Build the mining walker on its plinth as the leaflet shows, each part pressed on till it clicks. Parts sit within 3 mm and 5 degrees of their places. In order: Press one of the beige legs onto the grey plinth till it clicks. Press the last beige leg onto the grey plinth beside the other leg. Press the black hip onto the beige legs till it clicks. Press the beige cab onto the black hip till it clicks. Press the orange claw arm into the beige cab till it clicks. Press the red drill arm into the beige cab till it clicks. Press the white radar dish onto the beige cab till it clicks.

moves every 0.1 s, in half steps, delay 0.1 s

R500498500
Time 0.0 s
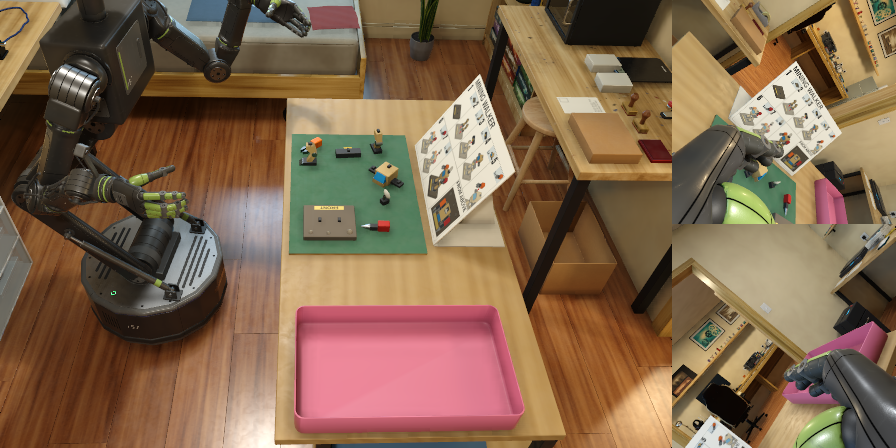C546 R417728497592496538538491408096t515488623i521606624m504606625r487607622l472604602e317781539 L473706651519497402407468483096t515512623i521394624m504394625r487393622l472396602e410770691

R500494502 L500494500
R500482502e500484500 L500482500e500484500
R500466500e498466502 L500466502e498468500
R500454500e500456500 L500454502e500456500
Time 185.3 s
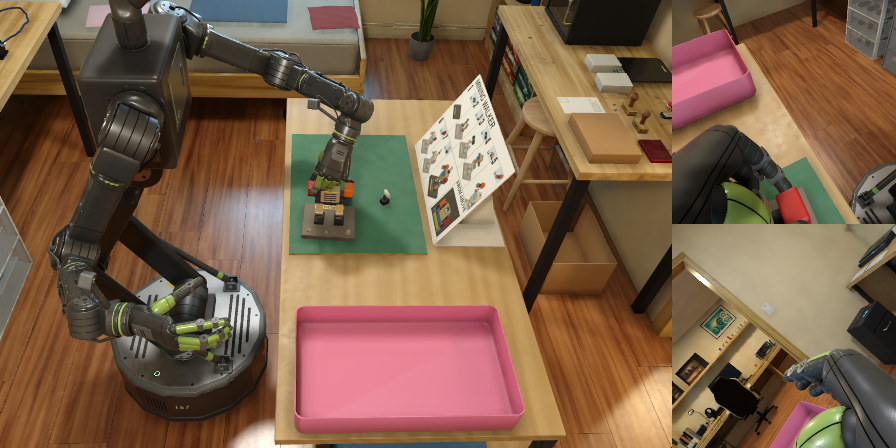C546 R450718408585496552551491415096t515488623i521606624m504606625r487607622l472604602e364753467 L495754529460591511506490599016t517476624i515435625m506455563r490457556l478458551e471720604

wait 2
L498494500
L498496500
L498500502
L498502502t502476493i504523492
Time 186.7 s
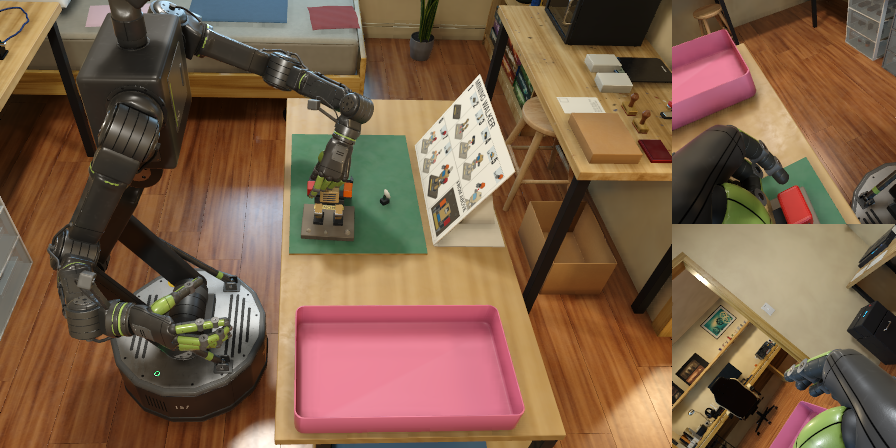C546 R450718408585496552551491415096t515488623i521606624m504606625r487607622l472604602e365753467 L495754529460591511506490599031t516486624i515423625m506457568r490460559l478460554e471720604

Lt498497500r500500502l501501504
Lm500499502r500500502
Lt498497500r500500502
Lt498497500r500500502
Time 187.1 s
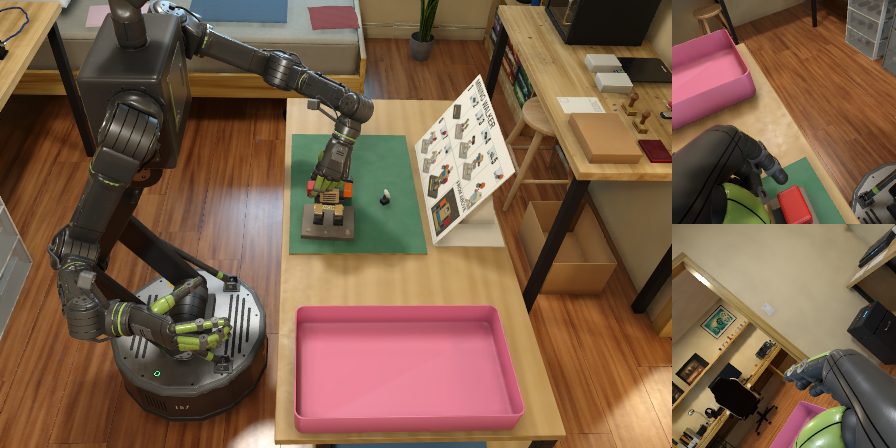C546 R450718408585496552551491415096t515488623i521606624m504606625r487607622l472604602e365753467 L495754529460591512506490599030t516485624i515423625m506456574r490460563l479461559e471720604

L500488502t498497500r500500502
L502470502t498497500r500500502
L516456509498496496500t500495500i500505500
L537452521496492488500t502489498i502511498m500500499r499500500
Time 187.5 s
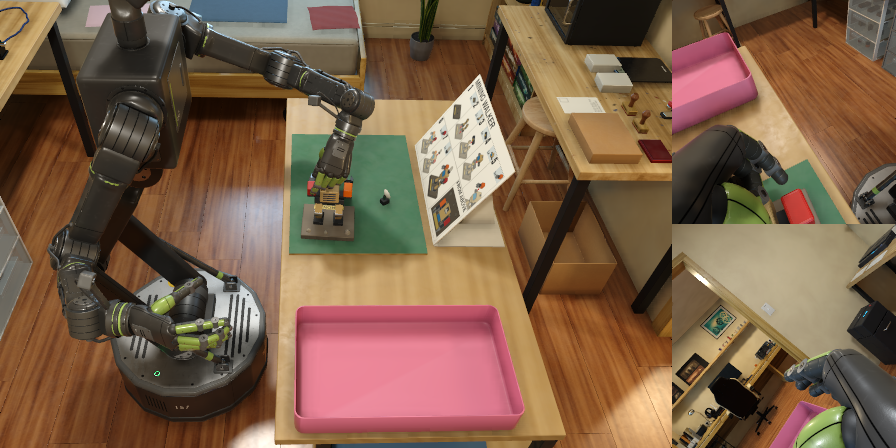C546 R450718408585496552551491415096t515488623i521606624m504606625r487607622l472604602e365753467 L496750529460591511506490599027t514482624i515424625m506456574r490460566l479461559e471719604

L557460534497488480500t501497500i500504500m500500501
L569474538497484474500t501487498i501512498m500500499r500500499e507472532
L573486538497480470500t500503501i499497501m500500501r500500501
L569494536499480468500r500500501
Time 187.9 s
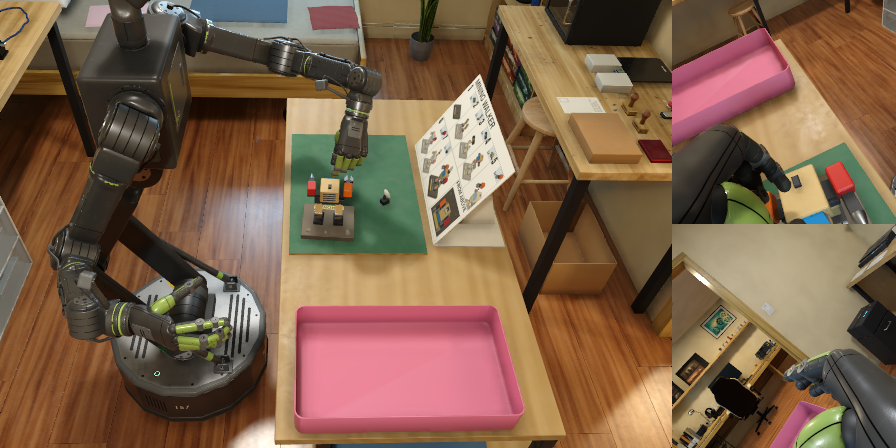C546 R450718408585496552551491415096t515488623i521606624m504606625r487607622l472604602e364753467 L510743536475597506493493600010t515471623i516435624m507456573r490460565l479461559e473713609

L565496534499482468500i499494501
L561498532501482468500
L559502530503480468500
L559508530503480468500
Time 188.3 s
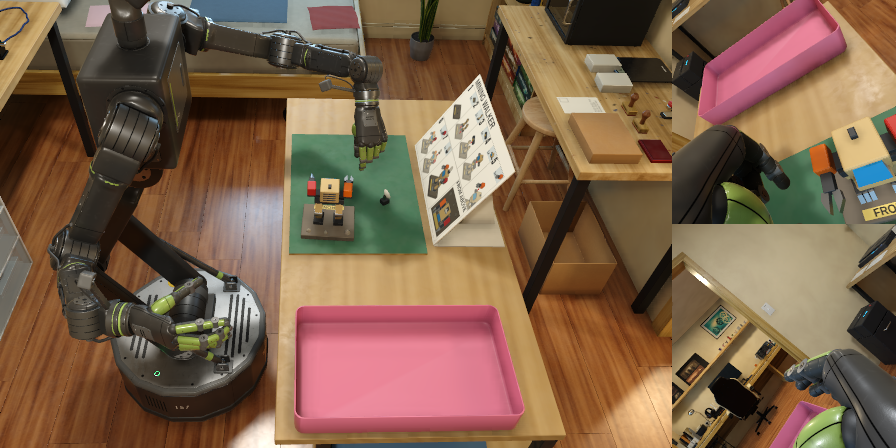C546 R450718408585496552551491415096t515488623i521606624m504606625r487607622l472604602e364753467 L526743543498600504477496597020t515477624i515429625m507456574r490460566l479461559e472712616

L555518530503482470500
L551528528505482470500
L547544524507480468500
L537560517507480468500
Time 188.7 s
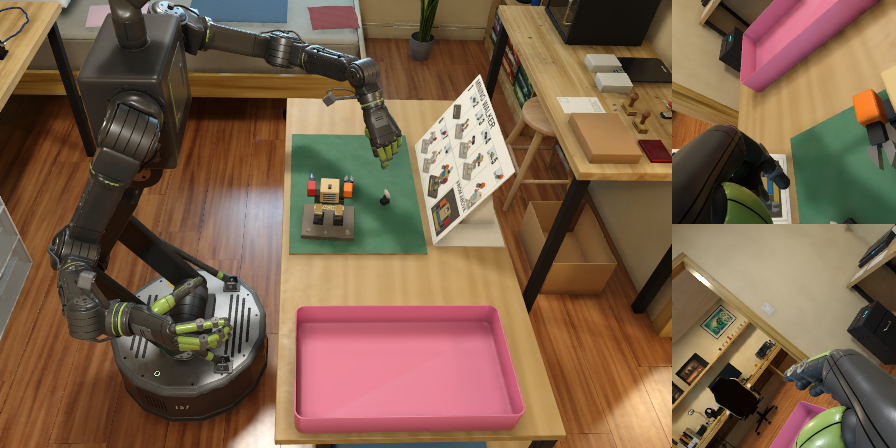C546 R450718408585496552551491415096t515488623i521606624m504606625r487607622l472604602e364753467 L539748549520598509463499593020t515478624i515429625m507456574r490460566l479461559e470714620

L524570513509482472500
L510572506509484474500
L502566502507488478500
L496554500505492484500e484530495
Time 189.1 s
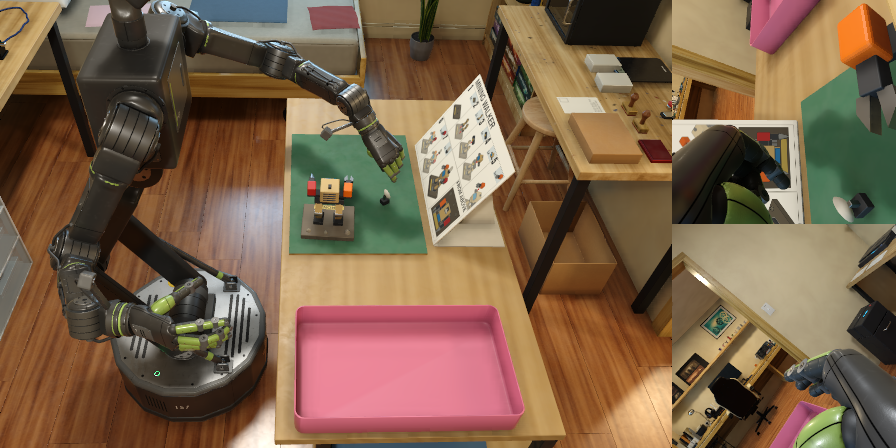C546 R450718408585496552551491415096t515488623i521606624m504606625r487607622l472604602e365753467 L545763552537591519451502587020t515478624i515429625m507456574r490460566l479461559e466722620

L496540500504494490500e488520496
L498528502502496494500e492516494
L498518502e494510496
Le498504498
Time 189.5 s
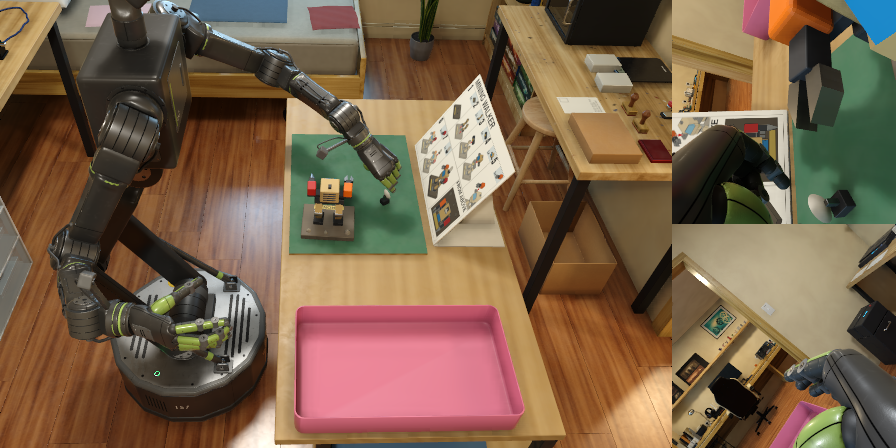C546 R450718408585496552551491415096t515488623i521606624m504606625r487607622l472604602e365753467 L545772552543588523448503585020t515478624i515429625m507456574r490460566l479461559e463727619

hold
hold
hold
hold
L498510502
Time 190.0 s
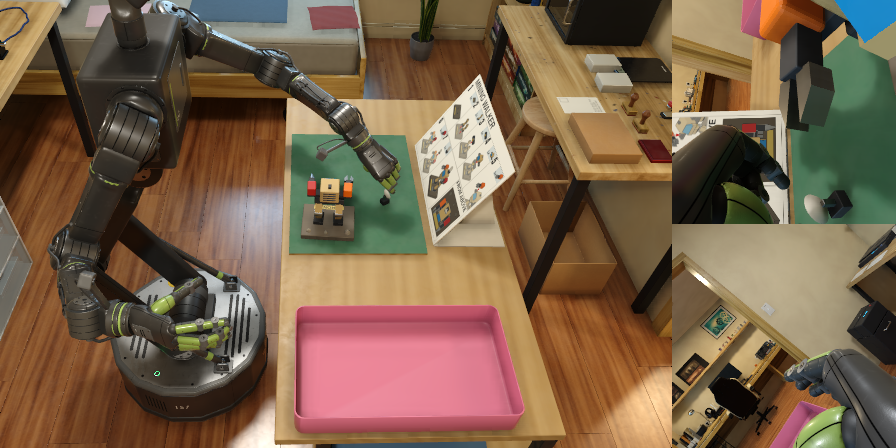C546 R450718408585496552551491415096t515488623i521606624m504606625r487607622l472604602e365753467 L545772552543588523448503585020t515478624i515429625m507456574r490460566l479461559e463728619

L496524502
L496536500
L496540500
L496536500
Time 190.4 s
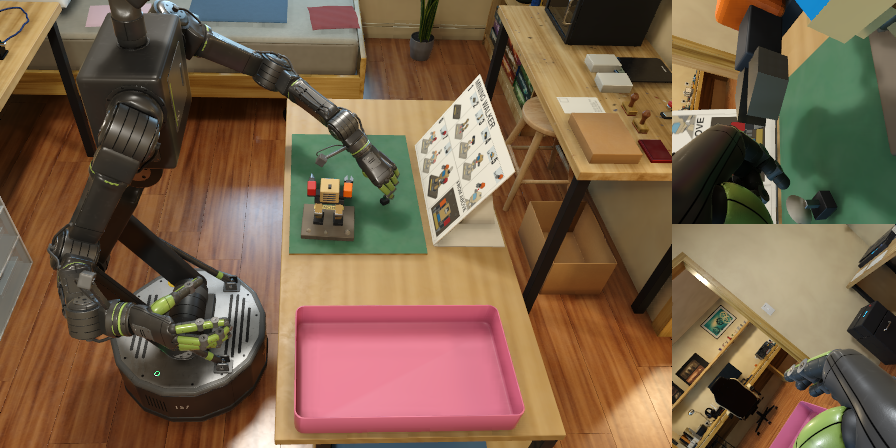C546 R450718408585496552551491415096t515488623i521606624m504606625r487607622l472604602e365753467 L544778551543588523448503585020t515478624i515429625m507456574r490460566l479461559e462730618

L498528502t500496500i500504500
L500520502t501491498i501508498m500500499r500500499
L498512502t500496500i500504500m499500500r500499500
L498504502t500491498i501509498m500500499r500500499
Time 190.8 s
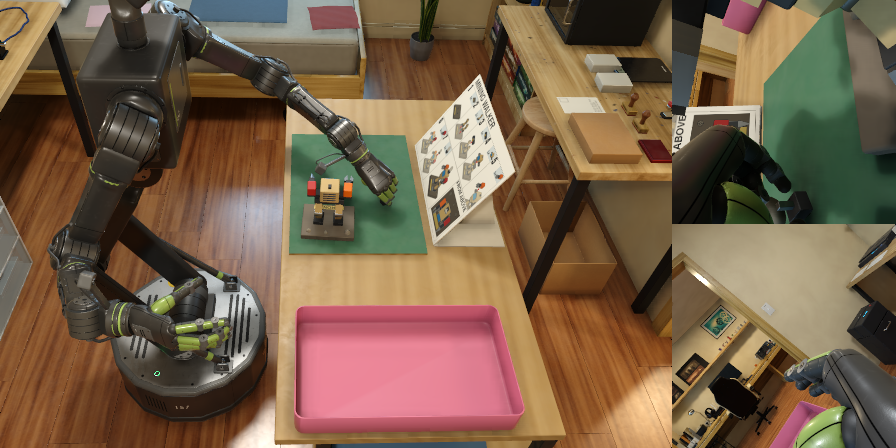C546 R450718408585496552551491415096t515488623i521606624m504606625r487607622l472604602e365753467 L544784552543588523448503585012t515472624i515434624m507456574r490460566l479461559e461732616

Lt500502501i500498501m500500501r500500501
Lt500503501
Lt500499500i500501500
Lt501484495i502516495m500500497r500500497l500499499
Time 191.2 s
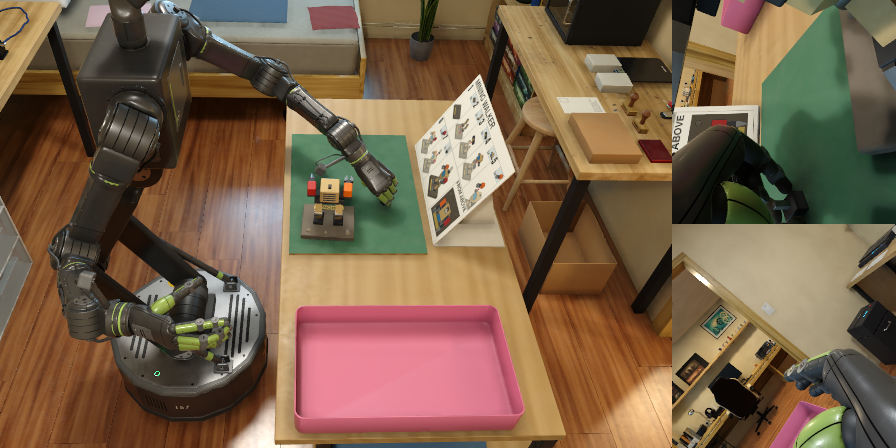C546 R450718408585496552551491415096t515488623i521606624m504606625r487607622l472604602e365753467 L544785552543588523448503585012t515472624i516434625m506456575r490460566l479461559e461733616

Lt500495500i500503500m500500499r500500499l500500501
Lt500500501l500500501
Lt501488497i501511497m500500499r500500499l500500499
Lt503476490i504524490m500500497r500500497l501500497
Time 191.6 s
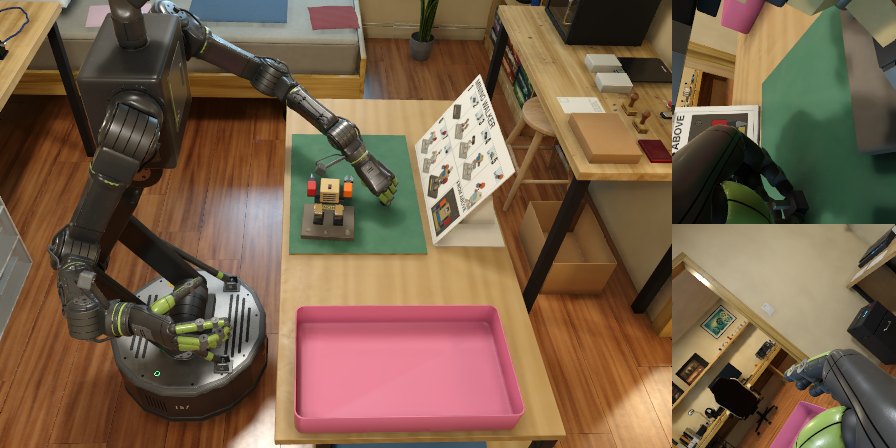C546 R450718408585496552551491415096t515488623i521606624m504606625r487607622l472604602e365753467 L544785552543588523448503585005t515467624i516438625m506456573r490460565l478461559e461733616

Lt503472487i505527487m500500497
Lt503471487i505529486m500500497r500500497l501499497
Lm500500497r500500497
Lm500500497l500500498
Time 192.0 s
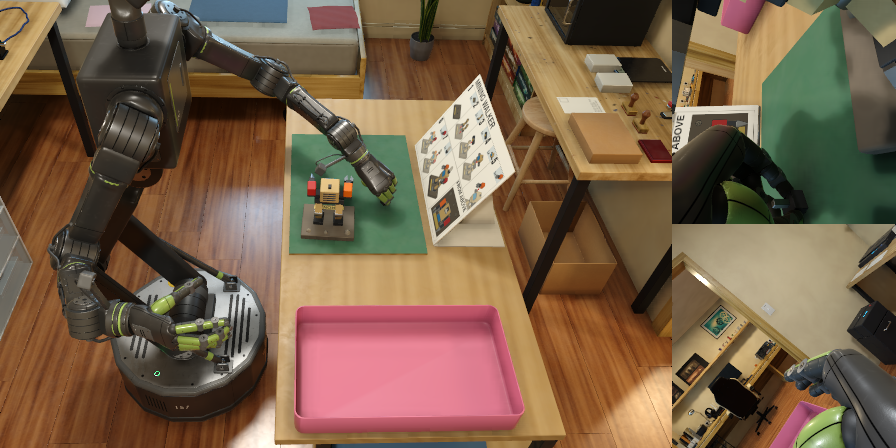C546 R450718408585496552551491415096t515488623i521606624m504606625r487607622l472604602e365753467 L544785552543588523448503585003t515466623i516439624m507456569r490460561l479460555e461733616

Lm500500497r500499497l500500498
L498494500500498498500
L500478500500496498500m500500497r500499497l500499498
L500458500500494500500
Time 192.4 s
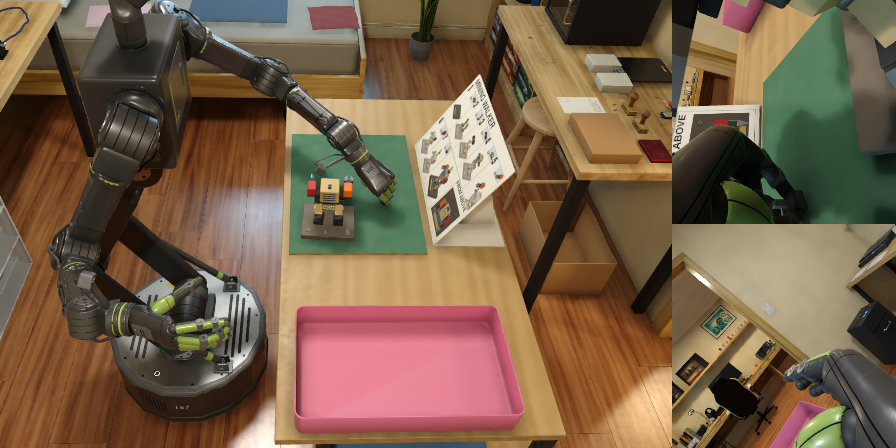C546 R450718408585496552551491415096t515488623i521606624m504606625r487607622l472604602e365753467 L544784552543587524447503585003t515466623i516439624m507456566r490459558l479460553e461733616

L500434502500486500500
L500418502500478500500m500499498r500499499l500499499
L500408500500472500500e522472491
L498400496500466500500
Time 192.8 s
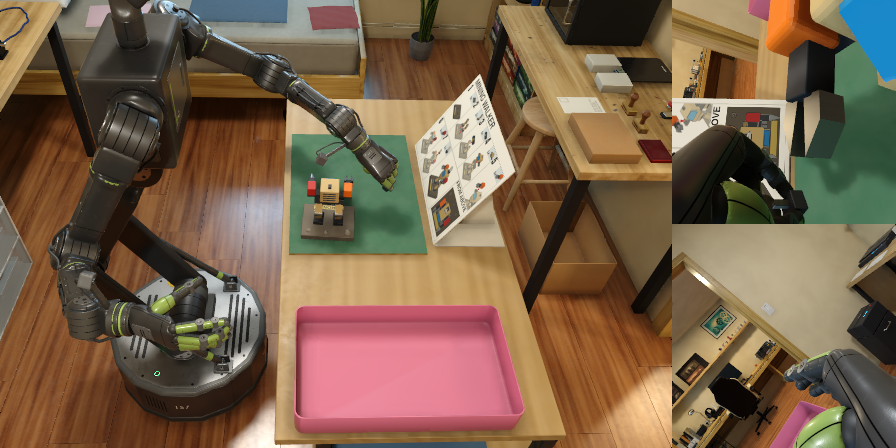C546 R450718408585496552551491415096t515488623i521606624m504606625r487607622l472604602e365753467 L544769552540587528437504577003t515466623i516439624m507455563r490458557l478459552e462730616

L488404492500464500500r499499499
L478412485500462500500
L463426475500462500500
L449438466500464500500
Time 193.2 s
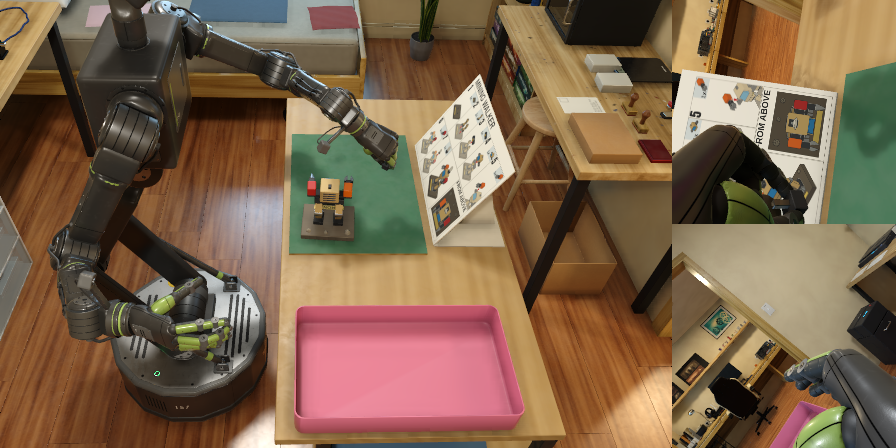C546 R450718408585496552551491415096t515488623i521606624m504606625r487607622l472604602e365753467 L541749549530588538418504557004t515466623i516439624m507455563r490458556l478458551e468724611

L437458460500464500500
L429474456500462500500
L424488451500462500500e502496428
L422496449500464500500e506482432
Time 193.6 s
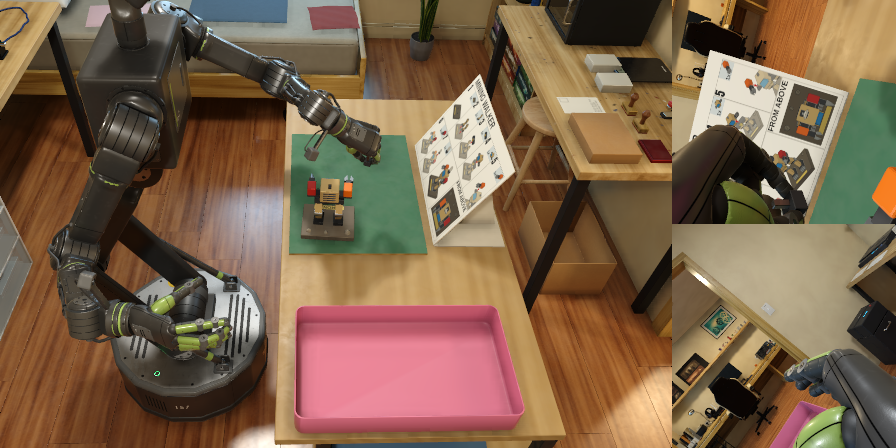C546 R450718408585496552551491415096t515488623i521606624m504606625r487607622l472604602e364753467 L526742540519588544405505532004t515466623i516439624m507455563r490458556l478458551e470723598

L428500454500470500500e508472440
L433502458500476502500e522438455
L445504466500480502500e529410467
L457506477502484500500e521418471
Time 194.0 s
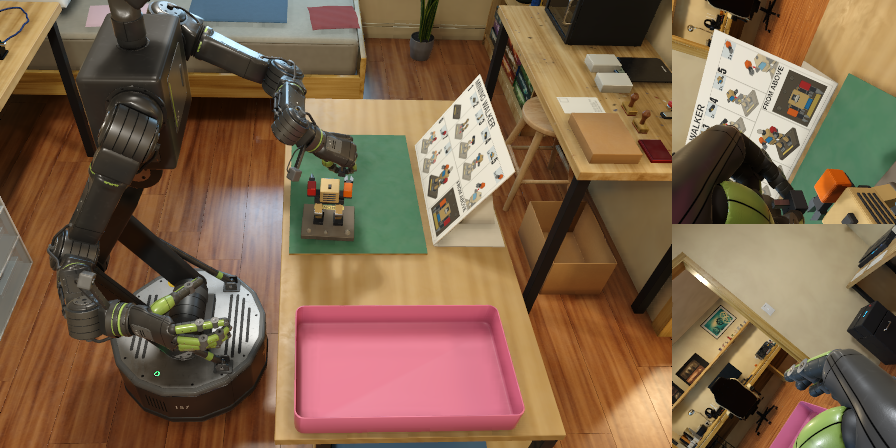C546 R450718408585496552551491415096t515488623i521606624m504606625r487607622l472604602e364753467 L511742529510588546401506511004t515466623i516439624m507455563r490458556l478458551e472715586

L470508485e509452476
L484510493500496502500e502480488
L492506498498498502500
hold
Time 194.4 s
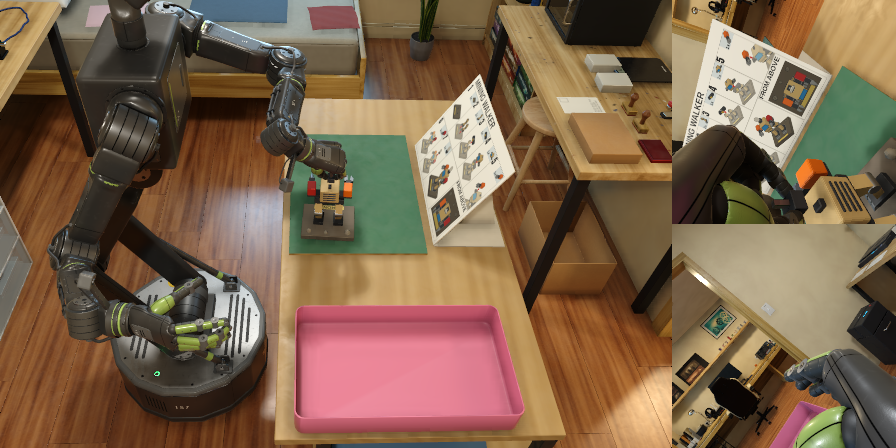C546 R450718408585496552551491415096t515488623i521606624m504606625r487607622l472604602e364753467 L505744526507588548400505505004t515466623i516439624m507455563r490458556l478458551e475704582

hold
hold
L498506500500500498500
L498512500502498498500e498498492
L498512500502498498500e500488490
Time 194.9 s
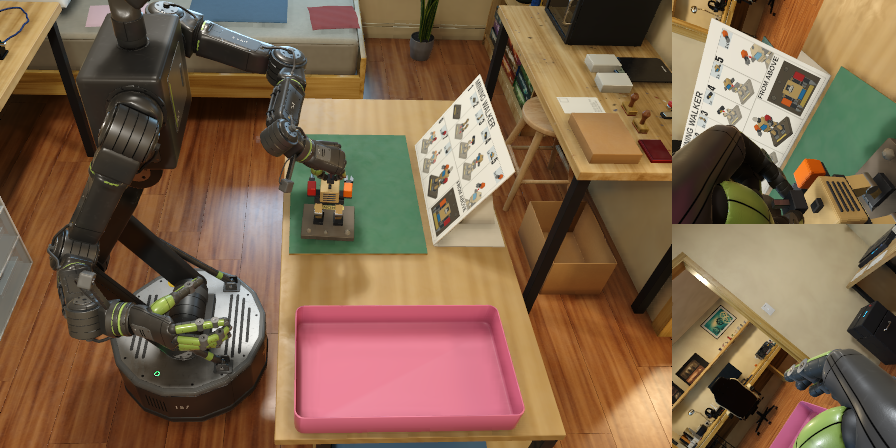C546 R450718408585496552551491415096t515488623i521606624m504606625r487607622l472604602e364753467 L505745526507588547400506504004t515466623i516439624m507455563r490458556l478458551e475704581

L498508502e502486496
hold
hold
hold
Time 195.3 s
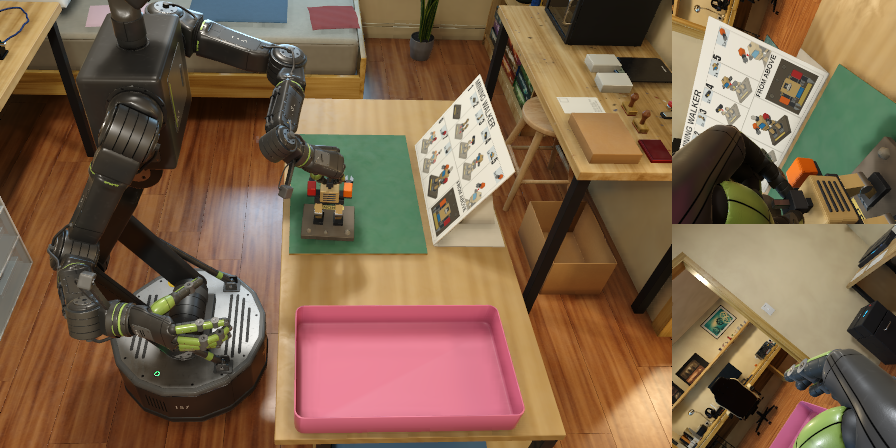C546 R450718408585496552551491415096t515488623i521606624m504606625r487607622l472604602e364753467 L505747526508587548400507504004t515466623i516439624m507455563r490458556l478458551e475702580

L500500502500500498500
hold
L498502502
L498504502
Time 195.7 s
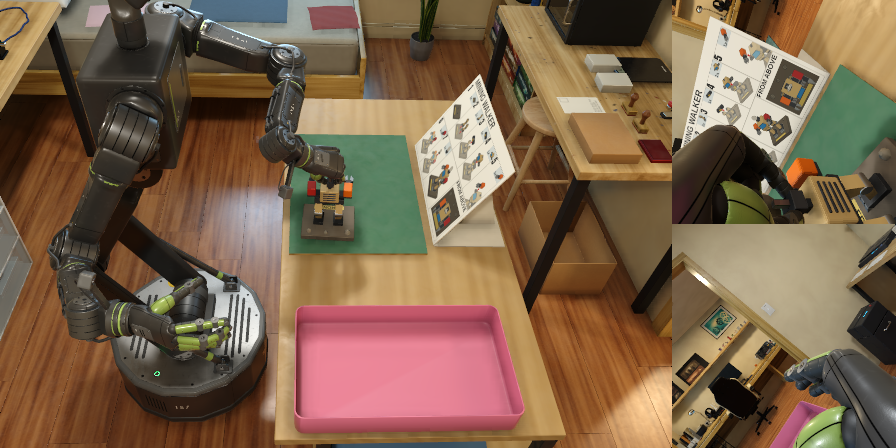C546 R450718408585496552551491415096t515488623i521606624m504606625r487607622l472604602e364753467 L505747526508587548400507504004t515466623i516439624m507455563r490458556l478458551e475702580

L500506502
L500506504
L498506504
L498508502
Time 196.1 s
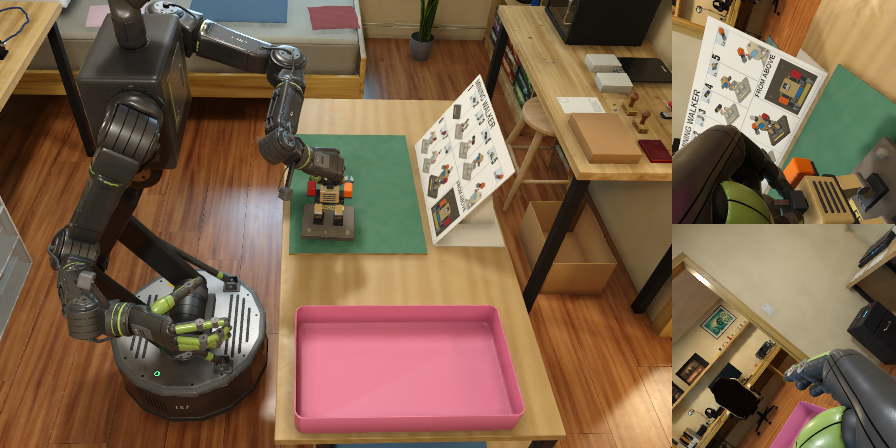C546 R450718408585496552551491415096t515488623i521606624m504606625r487607622l472604602e364753467 L505749526508587548400508504003t515466623i516439624m507455563r490458556l478458551e475703580

hold
hold
hold
L500510504502498498500t507463481i508536479r500499500
L500518504504496498500t507461479i508538477
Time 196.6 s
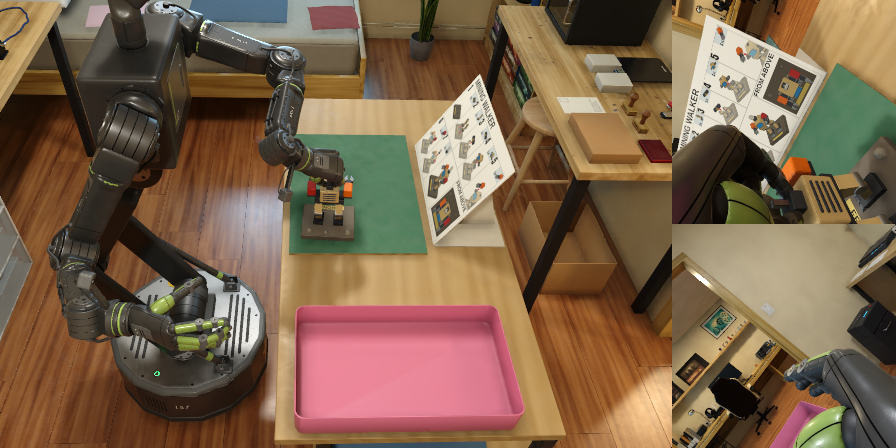C546 R450718408585496552551491415096t515488623i521606624m504606625r487607622l472604602e364753467 L505749526508587548400508504003t514466623i516439624m507455563r490458556l478458551e475703580

L500526506
L502532508500498502500i508539477
L502536510t508462478i508539477
L504536510500498504500
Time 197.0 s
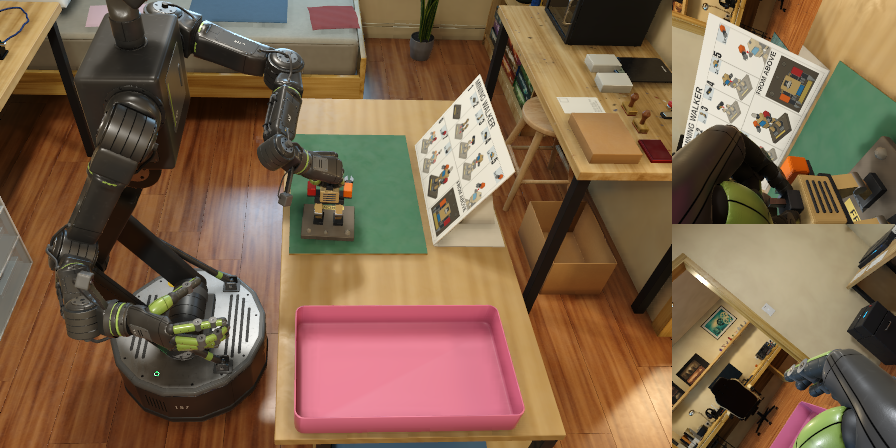C546 R449718408585495552551491415096t515488623i521606624m504606625r487607622l472604602e364753467 L505751525509586550400510501002t512464623i515438624m507455563r490457556l478458551e474704579

L504536510
hold
hold
L506538512
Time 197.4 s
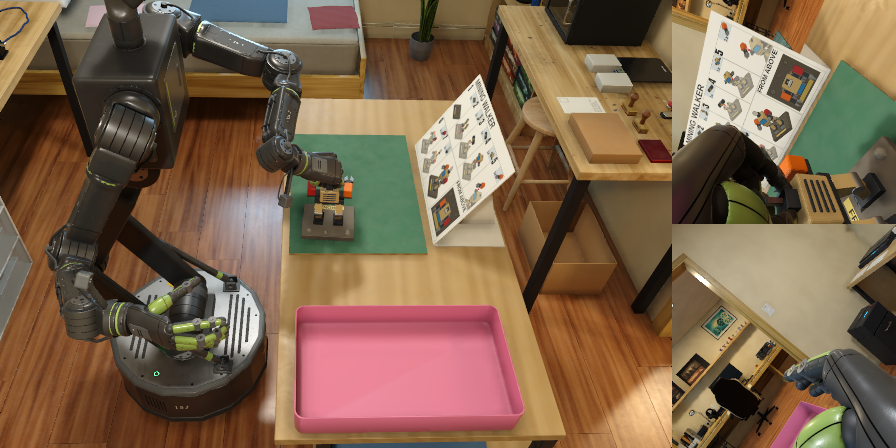C546 R449718408585495552551491415096t515488623i521606624m504606625r487607622l472604602e365753467 L504751525510586550401511500001t511462622i515437624m507455563r490457556l478458551e474705578

L506542512
hold
hold
hold
L504530510500502508500
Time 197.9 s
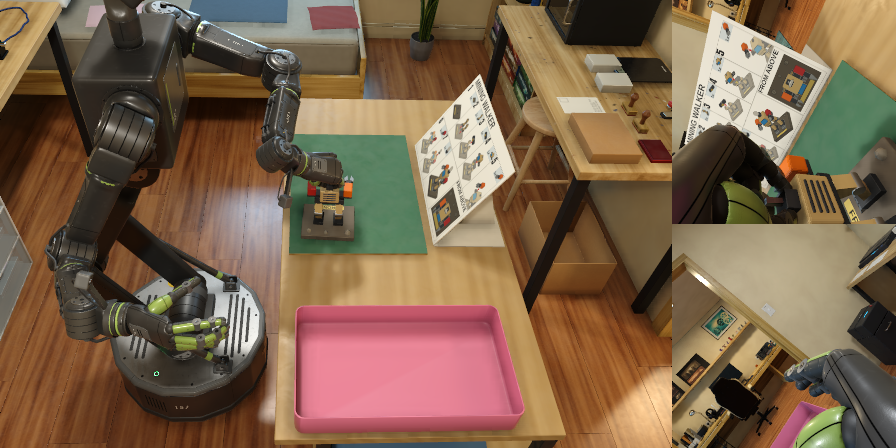C546 R449718408585495552551491415096t515488623i521606624m504606625r487607622l472604602e365753467 L504751525510586550401512500001t511463622i515437624m507455563r490457556l478458551e474705578

L504518508500504508500
L502506506500506506500
L502498504
L502494504
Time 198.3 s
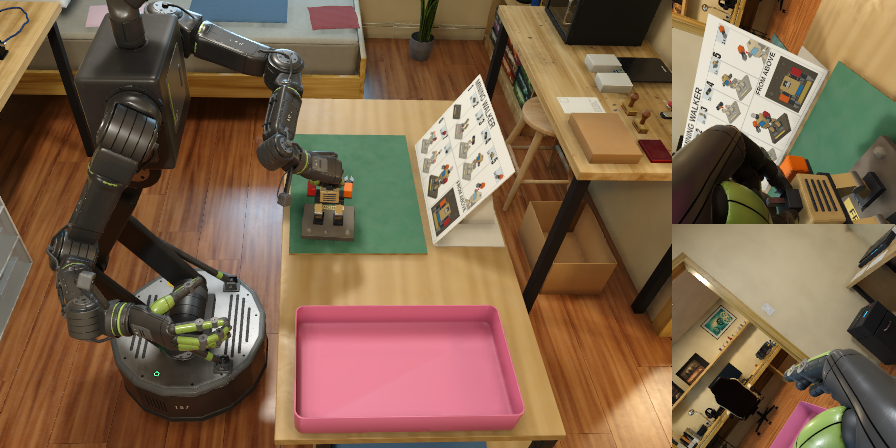C546 R450718408585496552551491415096t515488623i521606624m504606625r487607622l472604602e365753467 L504751526509586550400509503002t512463622i516437624m507455563r490457556l478458551e474705579

L502492502500502502500
hold
L500494502
hold
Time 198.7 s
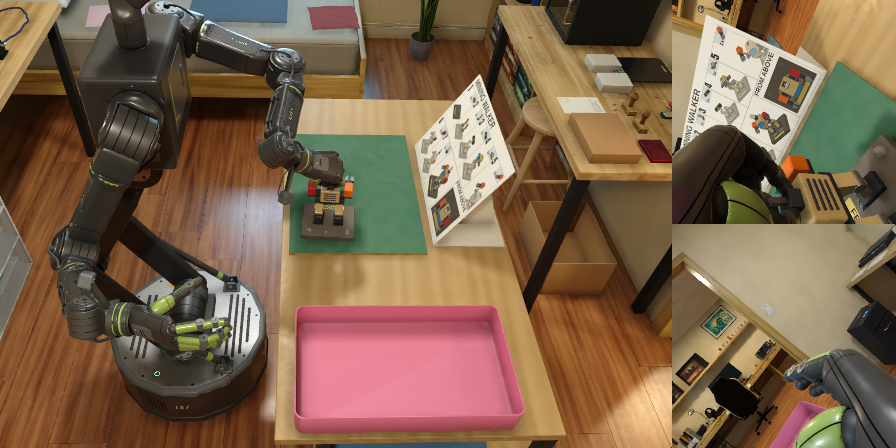C546 R450718408585496552551491415096t515488623i521606624m504606625r487607622l472604602e364753467 L505750526509586550400508503002t514463622i516437624m507455563r490457556l478458551e475704579

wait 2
L498492500
L498490500
Lt506463480
L498494502
hold
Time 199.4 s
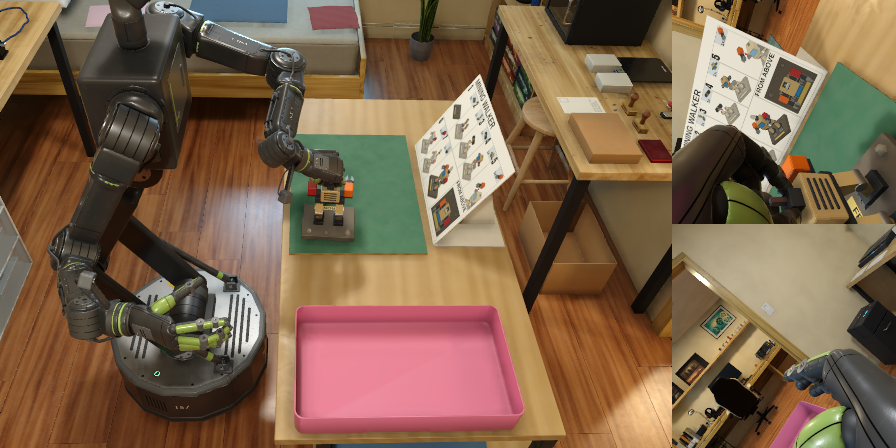C546 R450718408585496552551491415096t515488623i521606624m504606625r487607622l472604602e364753467 L505749526509586550400508504002t514463622i516437624m507455563r490457556l478458551e475704579

hold
L498500502
L498504502t503471486i505533485
Lt501490497i501512497
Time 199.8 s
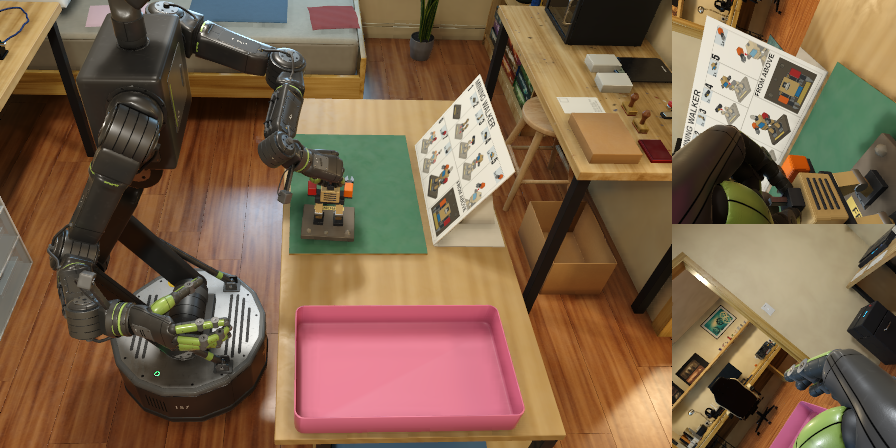C546 R450718408585496552551491415096t515488623i521606624m504606625r487607622l472604602e364753467 L505750525509586550400508504002t514463623i516437625m507455563r490457556l478458551e475704579

Lt500501500i500498500
Lt500502500i500496500
Lt500503499i500495500
Lt500510500i499492500m500501505r500502503l500501501
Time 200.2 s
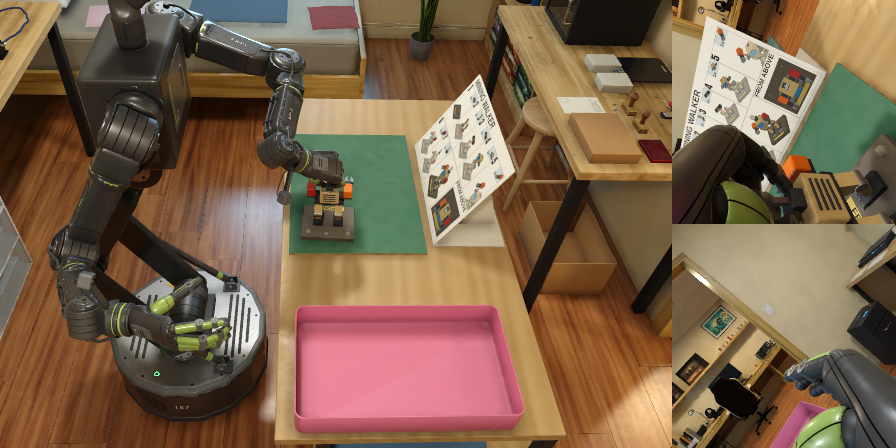C546 R450718408585496552551491415096t515488623i521606624m504606625r487607622l472604602e364753467 L505750525509586550400508504007t514467623i516434625m507455563r490457556l478458551e475704579

Lt501511501i499497500m500501506r500503504l501502505
Lt501507501i499500500m500500506r500502507l500501504
L498496500t501502501m500500506
L498480500m500500502r500500504l500500502
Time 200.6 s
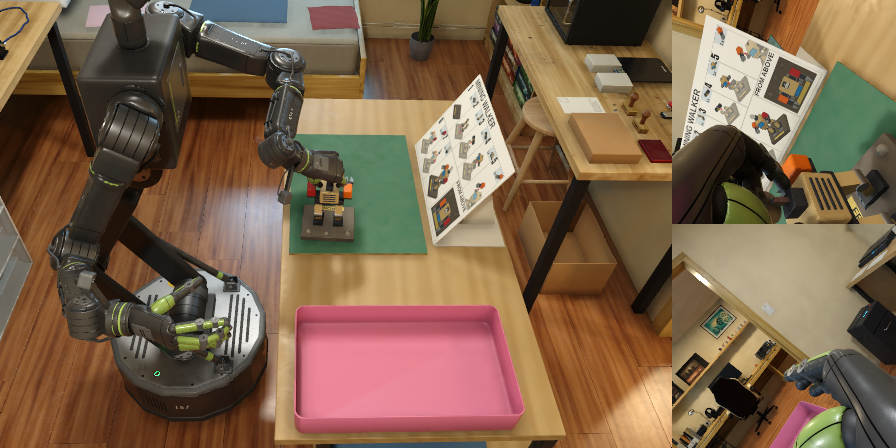C546 R450718408585496552551491415096t515488623i521606624m504606625r487607622l472604602e364753467 L505750526509586550400508504018t515477624i515430625m507456569r490460562l478460555e475704579

L500460502m499500502e506472502
L498446506500508500500m499500502r500500502l501500502
L496438512500518500500t500506500i500493500e511456522
L493440522500526500500t500516500i500484500m500500502r500500501l500500502e515442545
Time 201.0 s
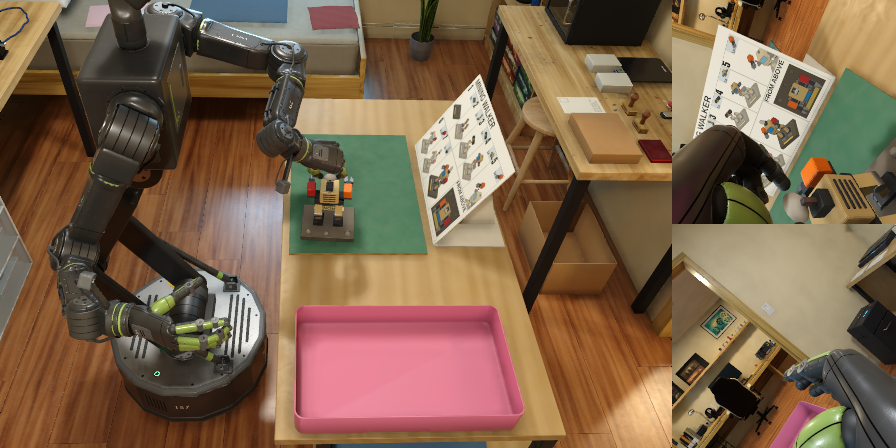C546 R450718408585496552551491415096t515488623i521606624m504606625r487607622l472604602e364753467 L505741526511586549401508508018t515476624i515430625m506456573r490460565l478460558e476700580

L491446530500530500500e514430557
Re500502496 L489458538500534500500l500501501e508436564
L487464542500534502500t500503500e504444574
L485474544500532502500e499460578
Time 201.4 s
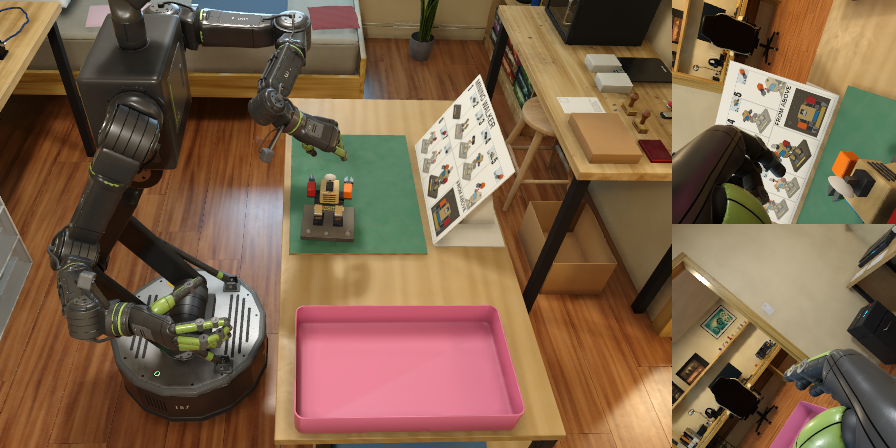C546 R450718408585496552551491415096t515488623i521606624m504606625r487607622l472604602e364753467 L503729533524586545407508535041t515492624i515415625m506456574r490460566l478461559e479683597

L484482548500534500500l501500500e493476580
L484488552500534500500
L484492552500532502500
L486492550498530502500
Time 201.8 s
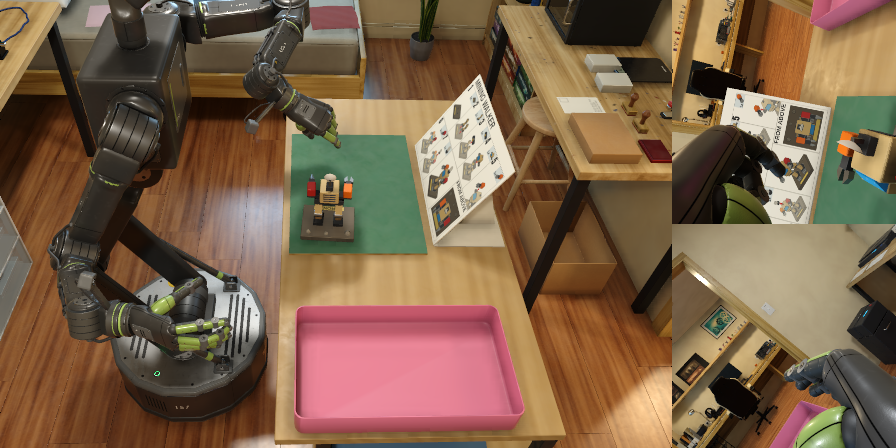C546 R450718408585496552551491415096t515488623i521606624m504606625r487607622l472604602e364753467 L500727542534586538417508555041t515492624i515415625m506456574r490460566l479461559e477680611

L486496546498526500500e475510577
L487498542500520500500e476512563
L489500536500516500500
L493498528500512500500
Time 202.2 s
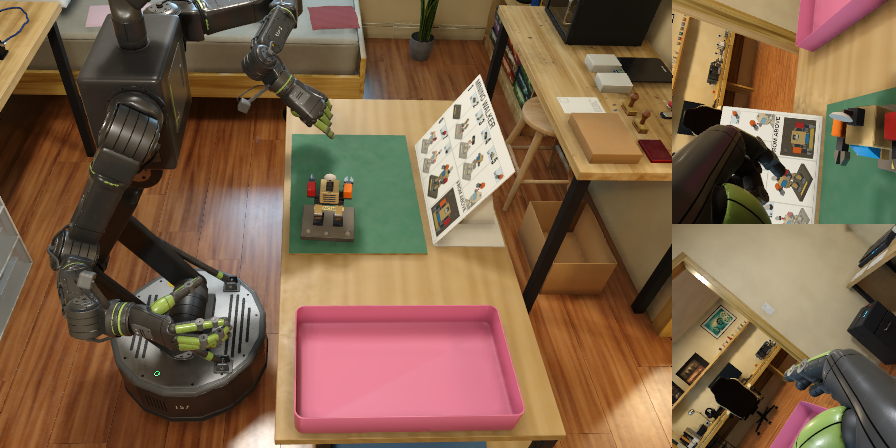C546 R450718408585496552551491415096t515488623i521606624m504606625r487607622l472604602e364753466 L498726552540586531428508569041t515492625i515415625m506456574r490460566l479461559e472681628

L495498520500508502500
L498498512
hold
hold
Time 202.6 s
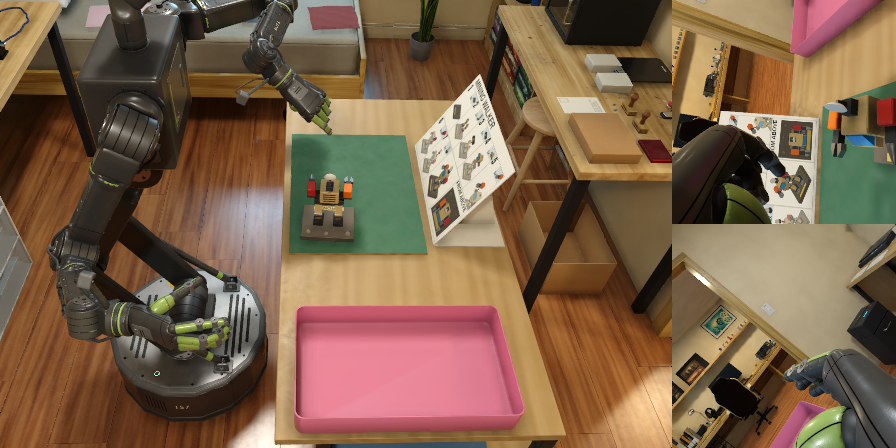C546 R450718408585496552551491415096t515488623i521606624m504606625r487607622l472604602e364753466 L497726555541586529432508573041t515492625i515415625m506456574r490460566l479461559e468681635

hold
hold
L498500502
L500500502
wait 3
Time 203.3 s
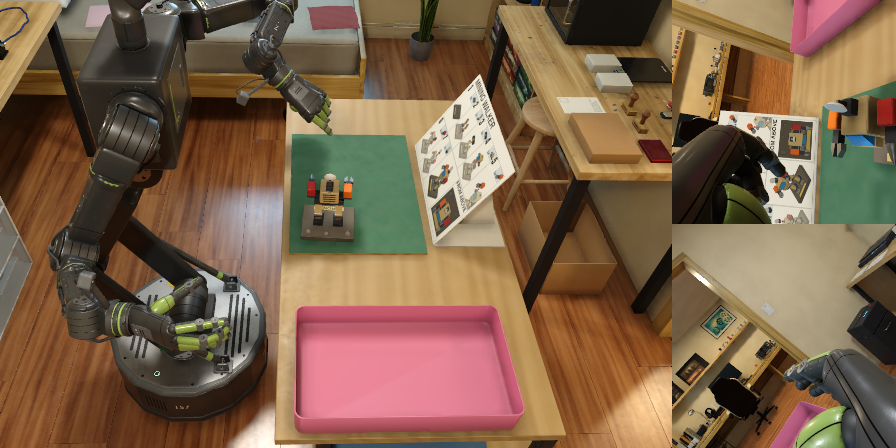C546 R450718408585496552551491415096t515488623i521606624m504606625r487607622l472604602e364753466 L497726555541586529432508573041t515492625i515415625m506456574r490460566l479461559e469682635

hold
hold
hold
hold
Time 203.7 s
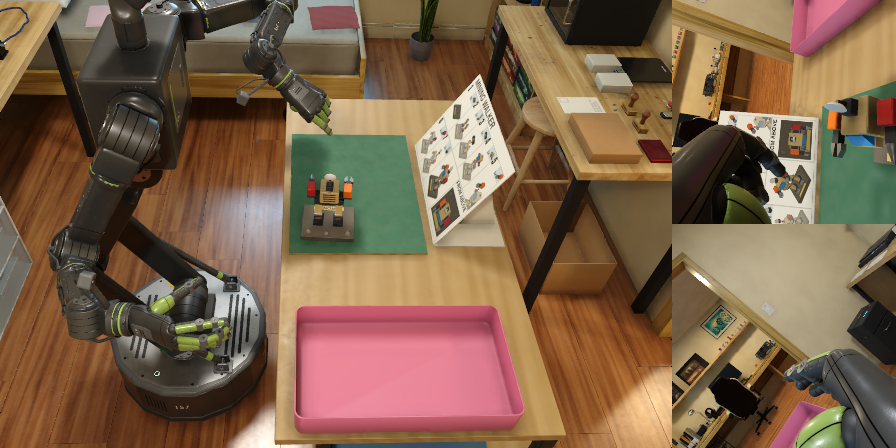C546 R450718408585496552551491415096t515488623i521606624m504606625r487607622l472604602e364753466 L497726555541586529432508573041t515492625i515415625m506456574r490460566l479461559e469682635

hold
hold
hold
hold
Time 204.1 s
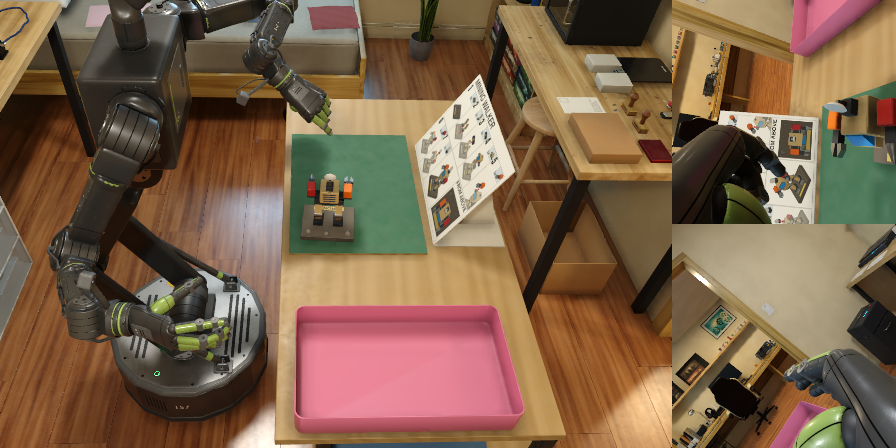C546 R450718408585496552551491415096t515488623i521606624m504606625r487607622l472604602e364753466 L497726555541586529432508573041t515492625i515415625m506456574r490460566l479461559e469682635

done
